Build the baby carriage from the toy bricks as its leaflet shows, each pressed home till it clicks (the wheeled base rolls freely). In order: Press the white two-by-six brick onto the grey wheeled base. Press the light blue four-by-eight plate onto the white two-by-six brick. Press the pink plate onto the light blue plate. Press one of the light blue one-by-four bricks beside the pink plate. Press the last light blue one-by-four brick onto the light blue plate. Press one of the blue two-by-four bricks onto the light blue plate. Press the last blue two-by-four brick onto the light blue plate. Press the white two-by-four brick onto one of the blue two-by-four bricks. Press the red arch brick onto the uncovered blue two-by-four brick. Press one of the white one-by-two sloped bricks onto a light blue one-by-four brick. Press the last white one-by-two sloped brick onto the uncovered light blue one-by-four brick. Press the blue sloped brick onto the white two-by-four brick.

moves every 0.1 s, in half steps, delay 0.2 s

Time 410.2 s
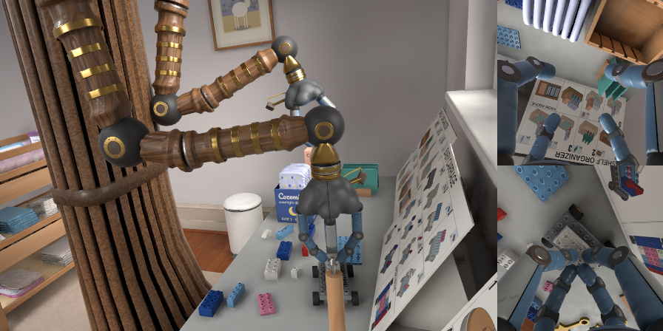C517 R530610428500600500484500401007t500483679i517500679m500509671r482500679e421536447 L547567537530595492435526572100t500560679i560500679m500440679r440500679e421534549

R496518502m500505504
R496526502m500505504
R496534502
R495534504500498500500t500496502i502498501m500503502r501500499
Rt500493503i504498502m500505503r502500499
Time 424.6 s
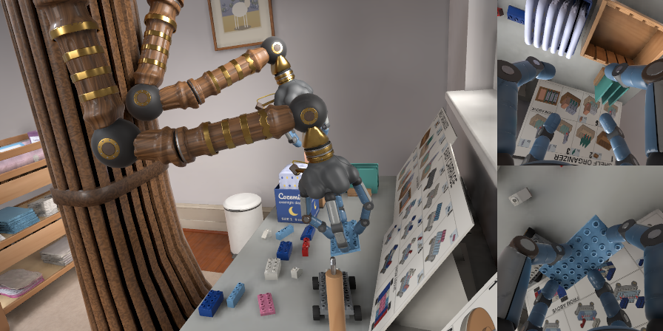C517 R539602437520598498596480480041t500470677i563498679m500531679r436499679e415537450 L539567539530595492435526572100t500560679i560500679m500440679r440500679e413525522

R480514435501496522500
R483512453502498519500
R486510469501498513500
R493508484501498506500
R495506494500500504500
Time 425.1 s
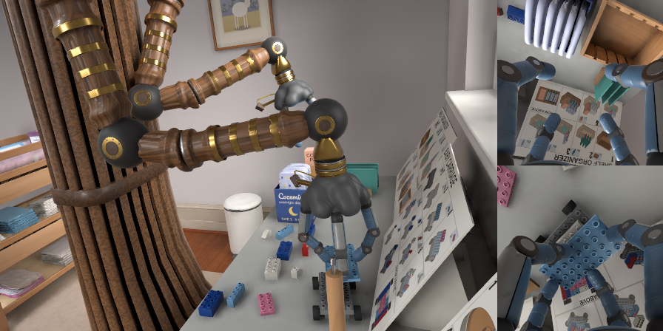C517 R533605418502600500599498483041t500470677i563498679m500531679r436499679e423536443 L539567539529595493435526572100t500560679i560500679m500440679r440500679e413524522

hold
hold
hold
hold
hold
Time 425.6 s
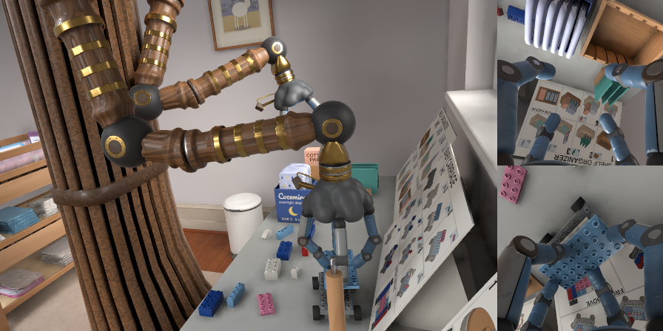C517 R532605416500600500599500483041t500470677i563498679m500531679r436499679e424535442 L539567539530595493435526572100t500560679i560500679m500440679r440500679e413524522

L497504499
R497504503
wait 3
R491506504502498504500 L490506483498500501500t500496500i496500500m500505500r505500500e547516503
R483510506502498505500 L481512462499502503500t500490500i490500500m500510500r510500500e539502474
R482518504 L474516442499502503500t500497499i495500499m500505499r505500499e529486452
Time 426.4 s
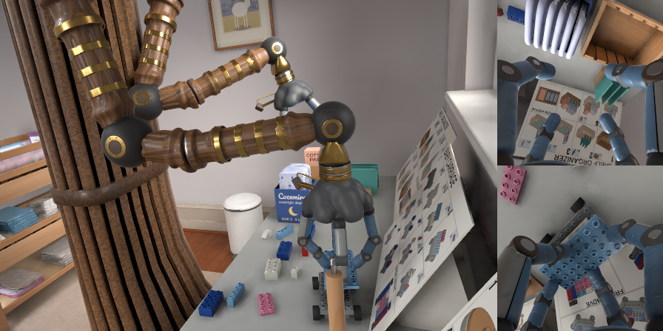C517 R532606417499600501599502484041t500470677i563498679m500531679r436499679e424535442 L538568538529595492435525572098t500559679i559500679m500441679r441500679e412523520

R488524503 L469518426499504503500t500487497i481500495m500519495r519500495e525472434
R495522502 L463522413498504505500t500496500i497500500m500504500r504500500e523464428
R496518502 L460526406499504507500i499500501m500501501r501500501e525456423
R499514503 L459532404505504511500t500497500i496500500m500504500r504500500e530460430
R497512503 L460540406509502516500t500486495i479500493m500521493r521500493e541470440
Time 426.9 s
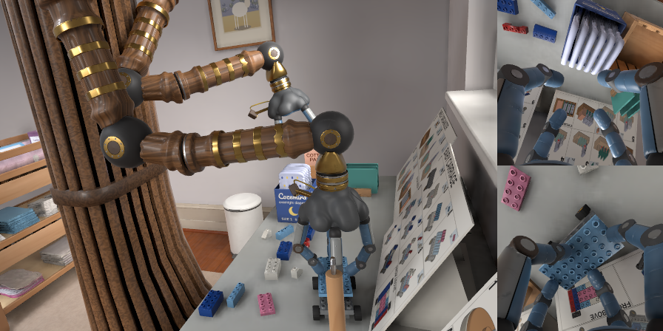C517 R529611417497600502599503484041t500470677i563498679m500531679r436499679e423535443 L529573518523597492436522574075t500548678i547500678m500454678r454500678e404509502

R497510503 L461550417513500520500t500499500i498500500m500502500r502500500e557484451
R497512503 L461560428517500523500t500506502i509500503m500491503r491500503e572498459
R497524503 L465566441520498526500t500508503e588508463
R497536503 L469570455521498528500e604512462
R498538505 L473572468522496530500
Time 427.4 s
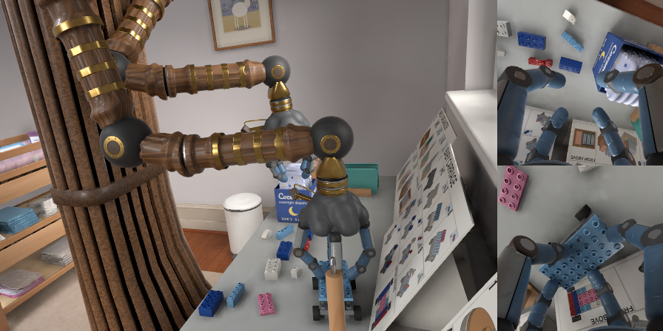C517 R529612417497600501599503484041t500470677i564498679m500530678r436498678e424535442 L519587497504600507435498576073t500547678i546500678m500455678r455500678e406501492

R496534506 L477576478524496529500
R495516504 L483580490523494527500
R495504504 L483580501520494526500
R496502506 L486562508513494520500
R496502506 L488544512508496514500
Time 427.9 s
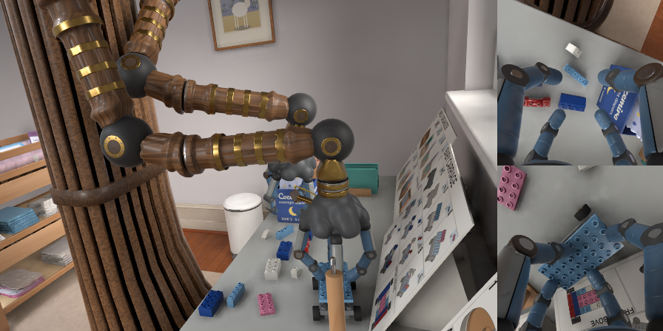C517 R530613417497600501599503484042t500469677i564497679m500530678r436497678e424535442 L512608493477593529437463568075t500548679i548500679m500453679r453500679e424506489

L489528509504498509500
L492518506502498504500
hold
L495504498498500501500
R496502502501500502500
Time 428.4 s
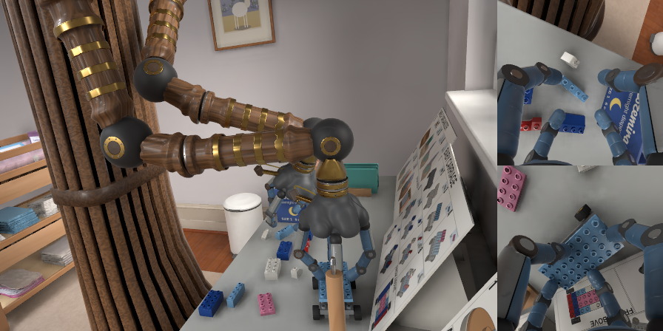C517 R529613417498600501599503484041t500469677i564498679m500530678r436498678e423536443 L511615496469589533438455564075t500548679i548500679m500453679r453500679e431508490

hold
hold
hold
hold
hold
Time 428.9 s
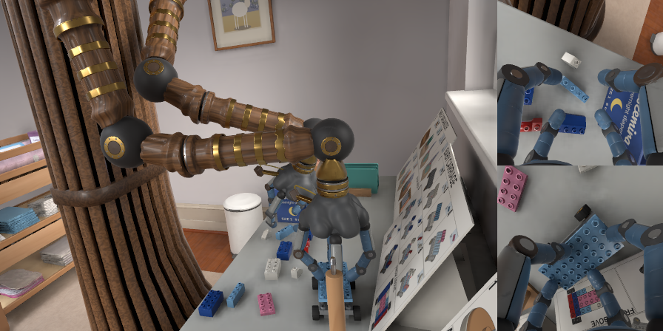C517 R529613417497600502599503484041t500469677i563498679m500530678r436498678e423535443 L511615495469589533439455565075t500548679i548500679m500453679r453500679e432508490

hold
hold
R499502503t500503499i486502498m500491496r512502499 L497492497497500499500t500502500i502500500m500498500r498500500e559494485
R499498503t500485502i495502499m500511500r504502500 L501482493496500495500e549490482
R497496503t500467503i505502500m500534502r495502501 L507466486491502489500m500498500r498500500e534488483
R497494503t500462502i509502500m500539501r491501500 L511450486486506484500
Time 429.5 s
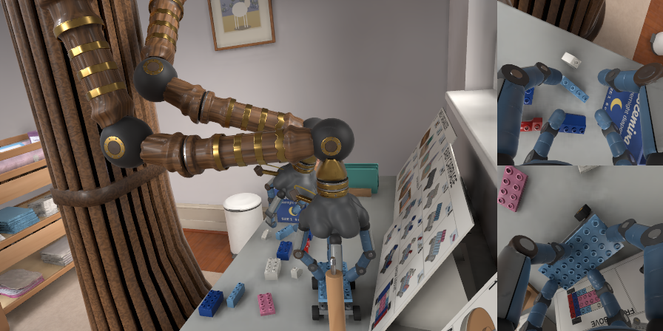C517 R529613417497600502599503484042t500469677i563498679m500530678r436498679e423535443 L511614495470590532438456565077t500549679i549500679m500452679r452500679e430507489

R495484504t500474499i511501500m500531500 L518432492484506479500
R494472505498498496500t500488499 L524420500480506474500
R479476507494496487500 L529416516478504470500
R458486510493494479500 L532418532478502470500
R444494512492492473500 L533426549479502472500e521506497
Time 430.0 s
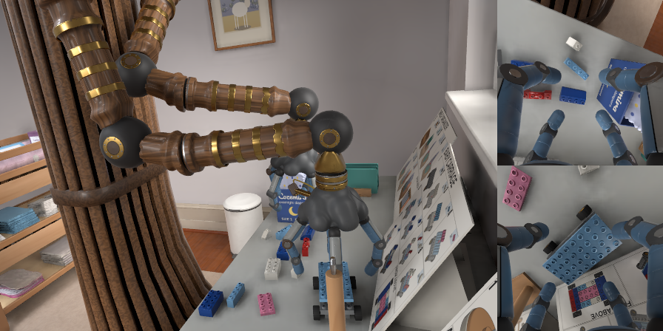C517 R529608417499600501599501485124t500428679i572500679m500572679r428500679e419536445 L518596493489598519435479573080t500550679i550500679m500450679r450500679e415503489

R436500513489490470500 L534436561481502473500e532512499
R426508516488488473500 L537446573485500476500e547524503
R417512515488488477500e436496557 L541456582486498478500e562534507
R409512517489486485500e445492544 L544466590489498481500e577542511
R405512518491484495500e455492518 L546474593493498484500e588546515
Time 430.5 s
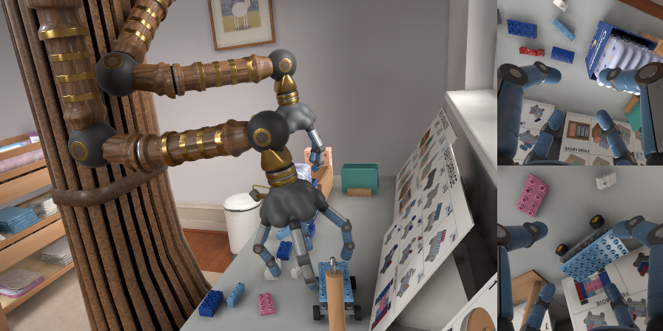C517 R513606419524597493597476494126t500427679i573500678m500573679r427500679e390537467 L529577508515599502435508575080t500550679i550500679m500450679r450500679e409504493

R411512518494486501500e466494498 L547482595497498488500e597550520
R422512513494490501500e479496492 L545486596500498489500e604554528
R441510511496492500500 L545486596500496491500e606556536
R458506510 L546486598501496493500e610556545
R476504506 L548488597502498495500e611556553
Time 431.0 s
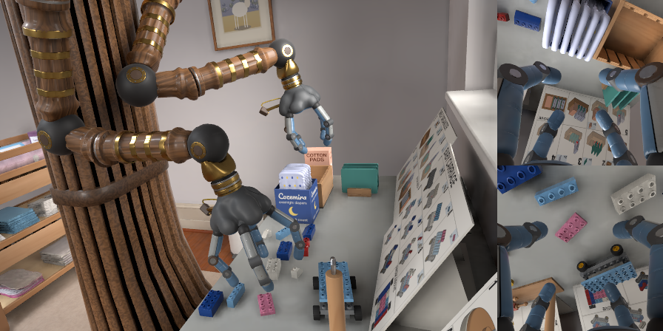C517 R490608422529595490596472508126t500427679i573500678m500573679r427500679e369531477 L543570534527596498436519574080t500550679i550500679m500450679r450500679e423514499

R491504504500500500500 L548490597502498495500e606556566
L542492589502498495500e590564593
L535492579500498496500e570568622
R496502502 L526492558500498496500e553558623
L518494540e544544608
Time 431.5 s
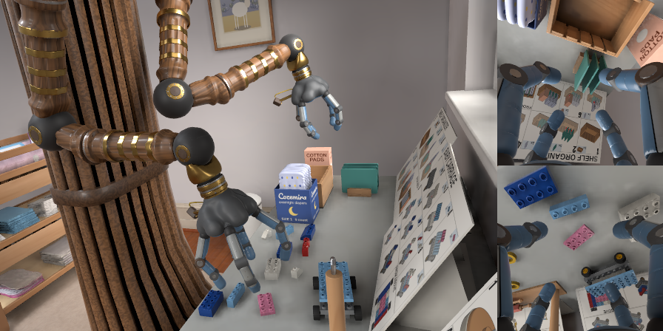C517 R487608423529595490596472510126t500427679i573500678m500573679r427500679e366530478 L556566559531595502435520573080t500550679i550500679m500450679r450500679e440527517

L510498517e538532580
Le532522556
L501500497
hold
hold
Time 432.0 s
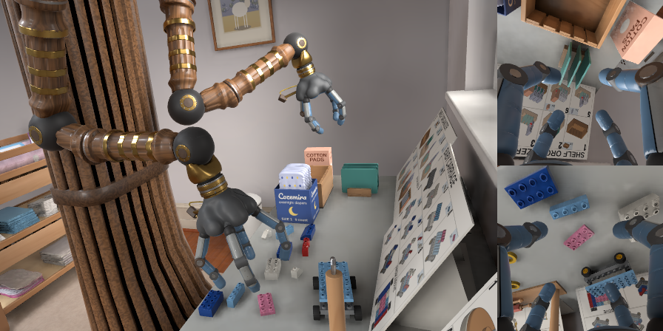C517 R486608423529595490596472510126t500427679i573500678m500573679r427500679e367530478 L560565566531595502434520573080t500550679i550500679m500450679r450500679e441531526

hold
L500498500
L502498499
hold
hold
hold
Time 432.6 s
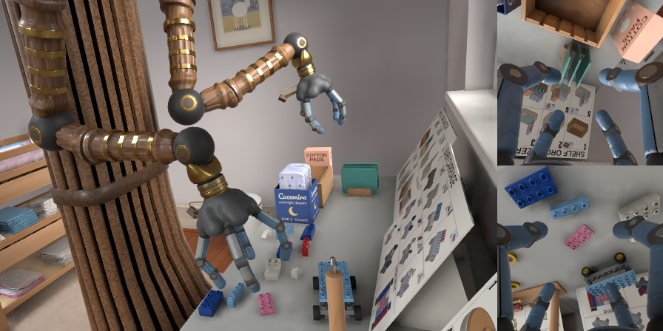C517 R486608423529595490596472510126t500427679i573500678m500573679r427500679e367530478 L560565566532595502434520573080t500550679i550500679m500450679r450500679e442531526

Rt500505500i495500500m500495500r505500500
Rt500511500i489500500m500489500r511500500
Rt500512500i488500500m500488500r512500500
Rt500512500i488500500m500488500r512500500
Rt500512500i488500500m500488500r512500500
Rt500512500i488500500m500488500r512500500
Rt500505500i495500500m500495500r505500500
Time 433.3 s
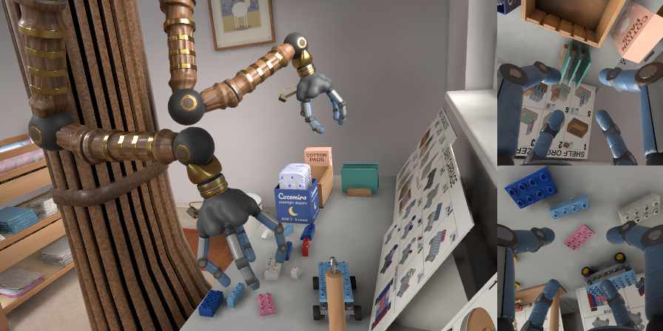C517 R486608423529595490596472510097t500442679i559500679m500559679r441500679e367530478 L560565566532595502434520573080t500550679i550500679m500450679r450500679e442531526

Rt500503500i496500500m500495500r505500500
Rt500502499m500497499
Rt500506498i493500498m500492498r507500498
R503508501502500505500t500501500i498500500m500499500r501500500
R510520498505500515500t500502500i497500499m500496499r504500499
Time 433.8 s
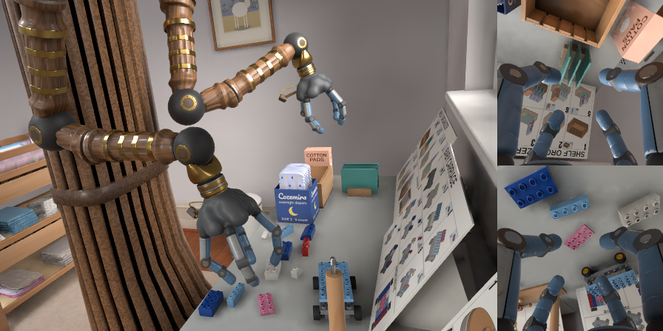C517 R486608423529595490596472510077t500452678i549500678m500548679r452500679e367530478 L560565566532595502434520573080t500550679i550500679m500450679r450500679e442531526

R517530494509500525500t500498501i501500501m500502501r498500501
R521540493511500530500
R521546493510498528500
R515550495509498525500
R508548499506500517500
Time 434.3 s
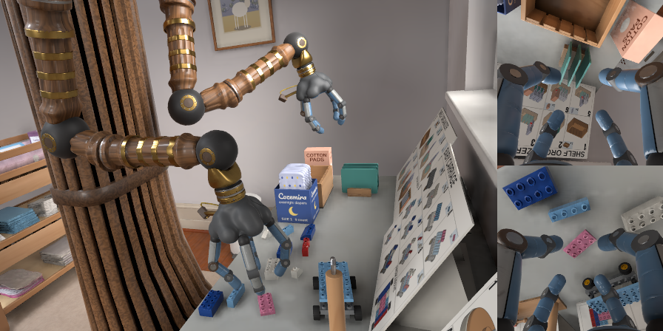C517 R490615422510599496599490509074t500453679i548500678m500547679r453500679e383536468 L560565566532595502434520573080t500550679i550500679m500450679r450500679e442531526

R502540499
R496530502
R497518503
R499510503
hold
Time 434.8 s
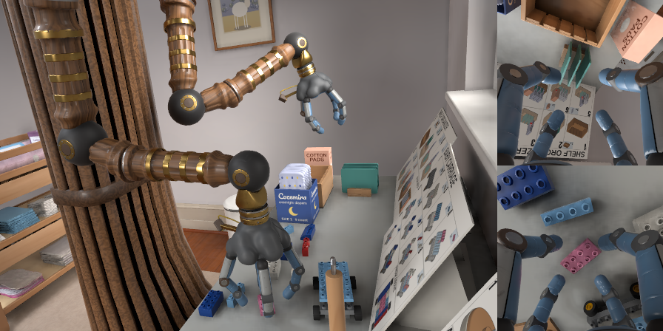C517 R492626421500600500600500509075t500453679i548500679m500547679r452500679e390538463 L560565566532595502434520573080t500550679i550500679m500450679r450500679e441531526

hold
hold
hold
Rt500505500i496500500m500495500r505500500
R496504502
Rt500505500i496500500m500495500
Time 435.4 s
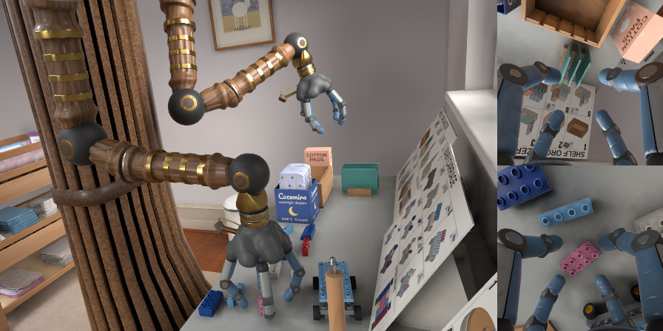C517 R492626421500600500600500509075t500453679i548500679m500547679r452500679e390538463 L560565566532595502434520573080t500550679i550500679m500450679r450500679e441531526

Rt500505500i496500500m500495500r505500500
Rt500505500i496500500m500495500
Rt500505500i496500500m500495500r505500500
Rt500505500i496500500m500495500r505500500
Rt500505500i496500500m500495500r505500500
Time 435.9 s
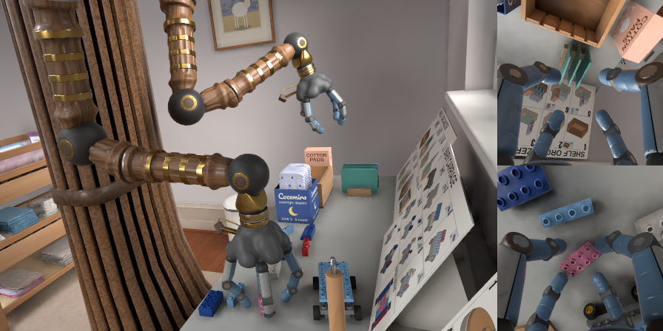C517 R492626421500600500600500509058t500462679i541500679m500539679r460500679e390538463 L560565566532595502434520573080t500550679i550500679m500450679r450500679e441531526

Rt500505500i496500500m500495500r505500500
Rt500505500i496500500m500495500r505500500
Rt500505500i499500500m500495500r500501500
Rt500505500i501500500m500495500
Rt500505500m500495500r499500500
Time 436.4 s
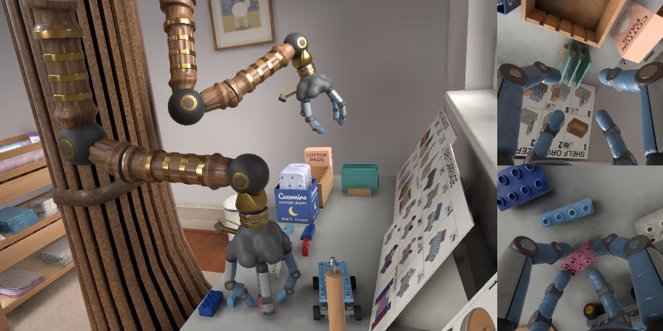C517 R492626421500600500600500509042t500470679i536500679m500532679r466500679e390538463 L560565566532595502434520573080t500550679i550500679m500450679r450500679e441531526

Rt500505500m500495500
Rt500505500m500494500
Rt500505500m500494500
Rt500505500m500494500
Rt500505500m500494500
